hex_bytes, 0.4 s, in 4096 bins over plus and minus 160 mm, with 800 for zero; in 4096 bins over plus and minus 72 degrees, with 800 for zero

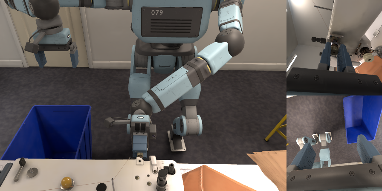R -268 346 634, 0 100 0, -100 0 2, 94. L -7 502 404, -2 0 -100, 0 100 0, 17. Camera 1467, 0 60 80, 100 0 0

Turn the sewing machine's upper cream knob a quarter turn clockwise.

800800800800800800000800800800800800800A84
